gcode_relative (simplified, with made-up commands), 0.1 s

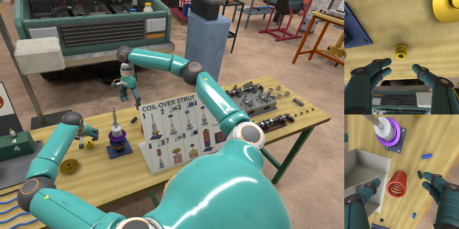R 618 -162 210, -11 3 -99, 99 -3 -11, 91, tips 0 -55 146, 12 53 147, -12 54 147. L 685 61 73, 38 -27 -88, 56 83 -1, 44, tips 0 31 145, 12 -30 146, -12 -30 147. Base. Camera -79 326 850, 51 -57 -64, -71 -70 6

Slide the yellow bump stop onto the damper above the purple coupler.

T1 G91 G1 X0.1 Y-0.7 Z-10.2 A1.3 B0.0 C-1.4 S92.3
T2 G91 G1 X0.0 Y0.0 Z0.0 A0.0 B0.0 C0.0 S44.4
